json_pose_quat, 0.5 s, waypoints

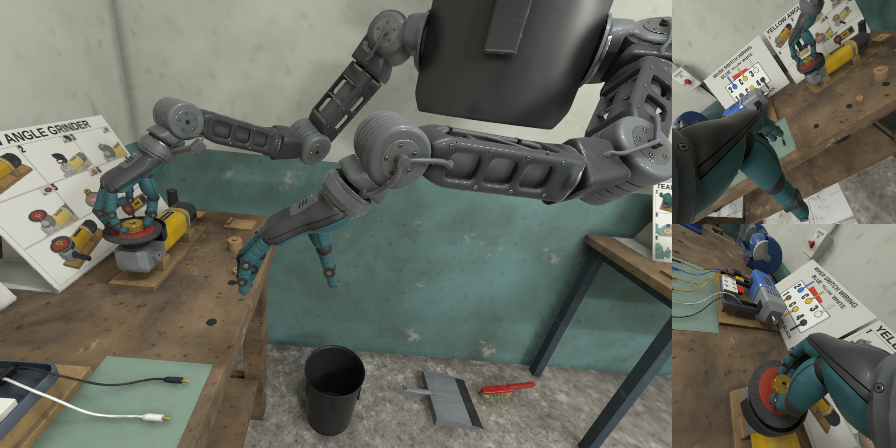R 552 -549 130, 3 -3 -100, 95 -30 3, 29, tips 18 26 124, 23 69 125, 6 72 124, -10 41 61. L 576 -175 164, 0 0 -100, -46 89 0, 96, tips 15 12 123, 21 -106 124, 4 -106 125, -13 -107 122. Base. Camera 890 15 427, -83 -35 -43, -43 90 10
{"right": {"position": [0.552, -0.549, 0.130], "rotation": [0.019, 0.805, 0.593, 0.003], "gripper": 0.029, "thumb": [0.018, 0.026, 0.124], "index": [0.023, 0.069, 0.125], "middle": [0.006, 0.072, 0.124], "ring": [-0.010, 0.041, 0.061]}, "left": {"position": [0.576, -0.175, 0.164], "rotation": [0.000, 0.238, -0.971, -0.002], "gripper": 0.096, "thumb": [0.015, 0.012, 0.123], "index": [0.021, -0.106, 0.124], "middle": [0.004, -0.106, 0.125], "ring": [-0.013, -0.107, 0.122]}, "base": [0.000, 0.000, 0.000]}

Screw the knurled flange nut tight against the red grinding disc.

{"right": {"position": [0.551, -0.553, 0.129], "rotation": [0.010, 0.381, 0.925, 0.009], "gripper": 0.031, "thumb": [0.014, 0.025, 0.124], "index": [0.023, 0.070, 0.125], "middle": [0.006, 0.074, 0.125]}, "left": {"position": [0.577, -0.175, 0.164]}}
